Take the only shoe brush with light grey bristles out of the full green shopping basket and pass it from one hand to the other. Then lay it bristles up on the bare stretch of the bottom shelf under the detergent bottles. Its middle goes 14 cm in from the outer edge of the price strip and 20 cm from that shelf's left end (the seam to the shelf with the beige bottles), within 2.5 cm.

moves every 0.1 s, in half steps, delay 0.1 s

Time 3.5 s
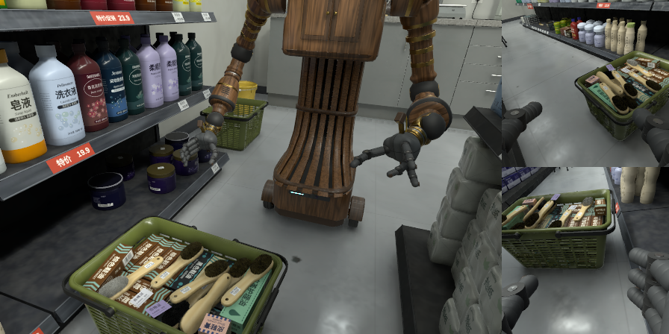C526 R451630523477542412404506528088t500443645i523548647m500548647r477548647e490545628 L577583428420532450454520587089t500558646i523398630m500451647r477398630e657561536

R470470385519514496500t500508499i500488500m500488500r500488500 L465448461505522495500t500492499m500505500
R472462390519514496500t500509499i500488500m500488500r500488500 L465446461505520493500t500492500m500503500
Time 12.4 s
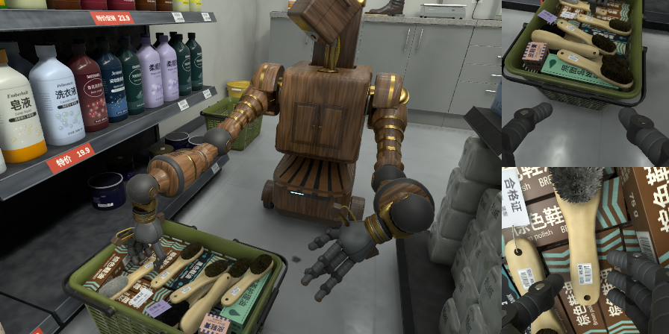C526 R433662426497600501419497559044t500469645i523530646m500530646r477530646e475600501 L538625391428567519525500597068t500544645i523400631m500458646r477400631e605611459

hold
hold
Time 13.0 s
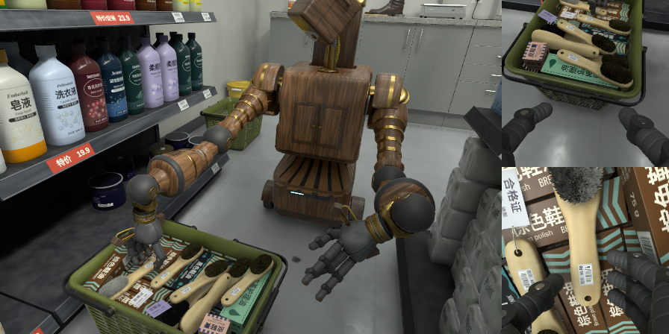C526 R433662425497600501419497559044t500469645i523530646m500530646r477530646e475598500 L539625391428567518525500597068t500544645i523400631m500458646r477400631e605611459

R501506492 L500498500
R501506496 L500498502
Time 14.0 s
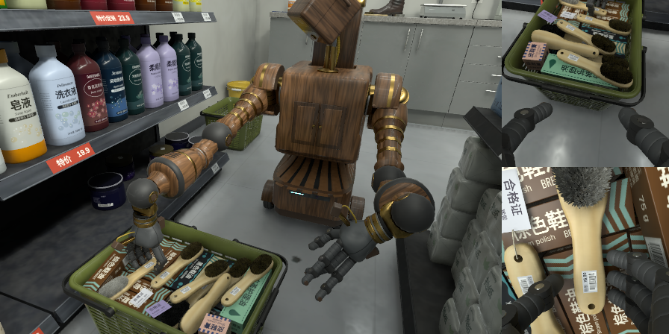C526 R433664424497600500419498558044t500468645i523530646m500530646r477530646e475595499 L539625391428567518525500597068t500544645i523400631m500458646r477400631e605611459

hold
Rt500507500i500493500m500493500r500493500
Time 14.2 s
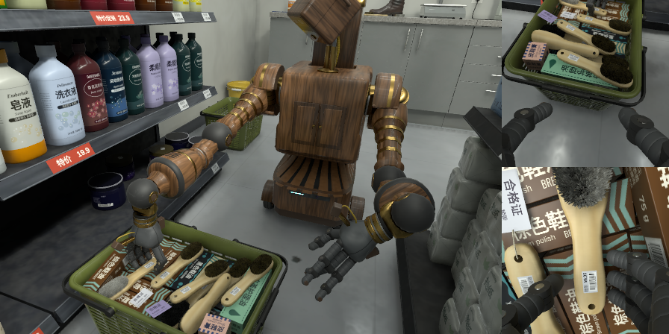C526 R433664424497600500419498558044t500468645i523530646m500530646r477530646e475595499 L539625391428567518525500597068t500544645i523400631m500458646r477400631e605611459

Rt500511500i500488500m500488500r500488500
Rt500511500i500488500m500488500r500488500
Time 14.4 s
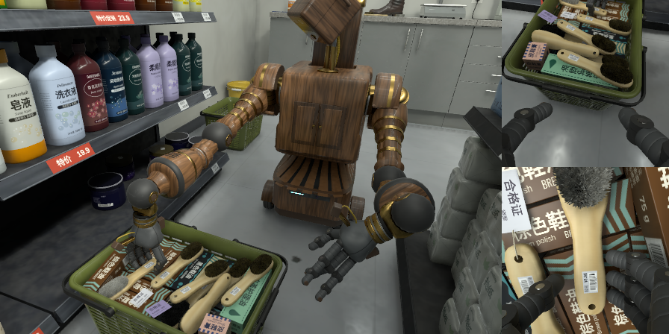C526 R433664424497600500419498558039t500471645i523527646m500527647r477527646e475595499 L539625391428567518525500597068t500544645i523400631m500458646r477400631e605611459

Rt500505500i500497500m500497500r500497500 L500498500
Rt500507498i500498499m500497499r500499499
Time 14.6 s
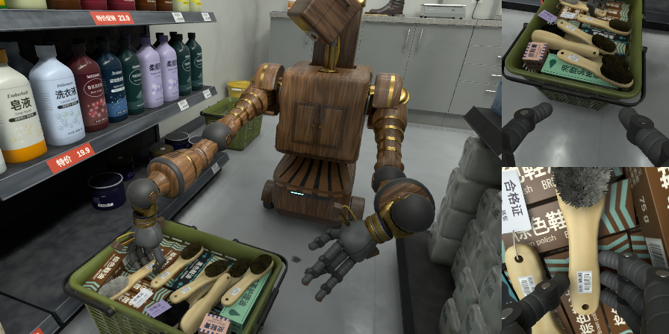C526 R433664424497600500419498558030t500475645i523522647m500522647r477521647e475595499 L539625391428567518525500597068t500544645i523400631m500458646r477400631e605611459

Rt500517493i500493497m500493497r500494497
R500500500t500524490i500488496m500488496r500489496
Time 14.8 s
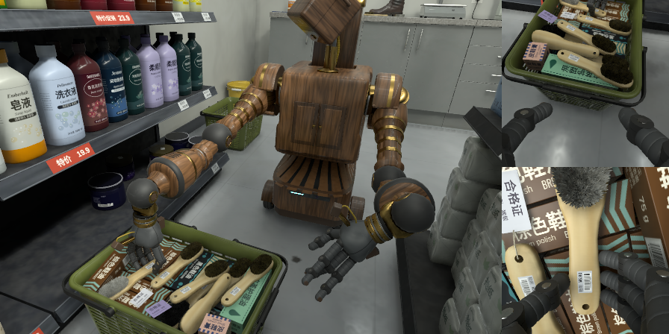C526 R433664424497600500419498558029t500476645i523522646m500522647r477522646e475596499 L539625391428567518525500597068t500544645i523400631m500458646r477400631e605611458

R500500502m500488496
R500498502t500524490i500487496m500486495r500487496
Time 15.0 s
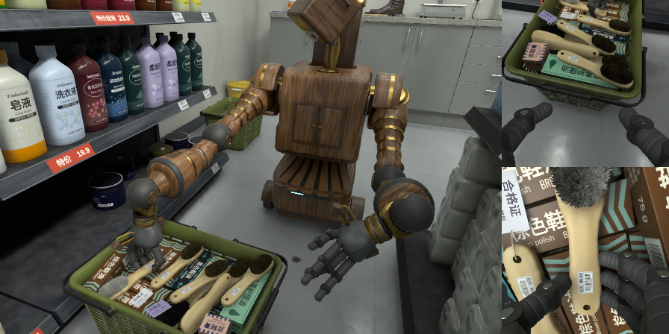C526 R433664424497600500419498558028t500477644i523522646m500522646r477522646e475596499 L538625391428567519525500597068t500544645i523400631m500458646r477400631e605611458

R502500500
R502498496 L502500500
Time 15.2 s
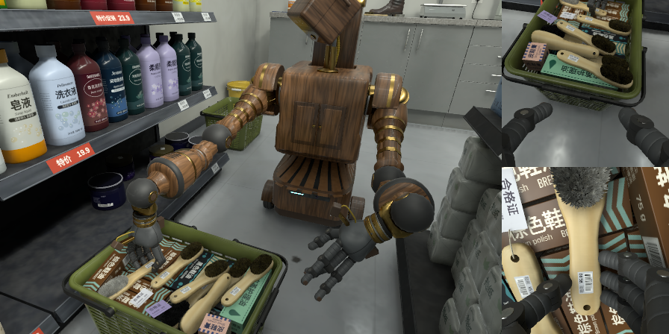C526 R433664424497600500419498558027t500477644i523522646m500522646r477521646e474597500 L539625391428567518525500597068t500544645i523400631m500458646r477400631e605611458

hold
hold
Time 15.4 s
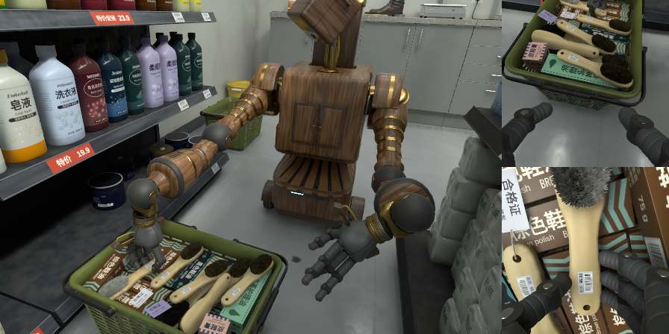C526 R433664424497600500419498558027t500477644i523522646m500522646r477521646e475596499 L539625391428567518525500597068t500544645i523400631m500458646r477400631e605611459

hold
R502474502500498500500
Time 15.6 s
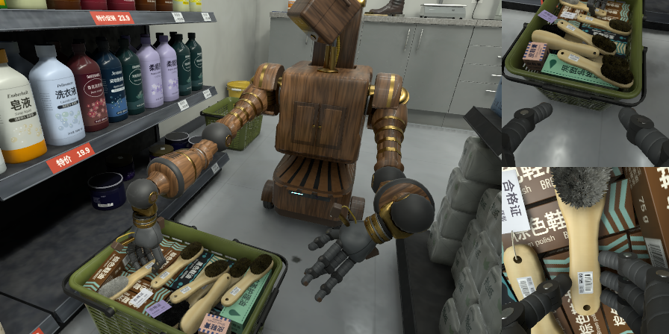C526 R433664424497600500419498558027t500477644i523522646m500522646r477521646e474595499 L539625391428567518525500597068t500544645i523400631m500458646r477400631e605612458

R505448505500496500500
R503424506500494500500 L496498499
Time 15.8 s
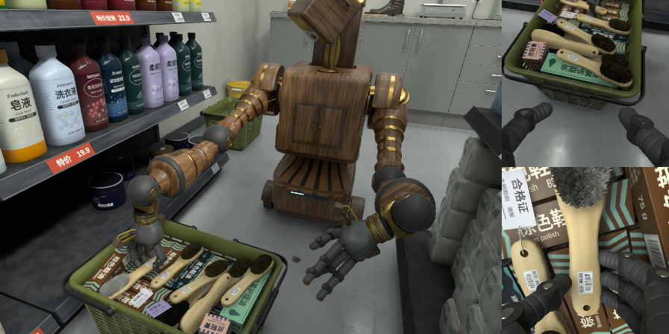C526 R434659424497600500418498557027t500477644i523521646m500522646r477521646e475600501 L539625391428567518525500597068t500544645i523400631m500458646r477400631e606612459

R509410505500488500500
R525424497500474502500
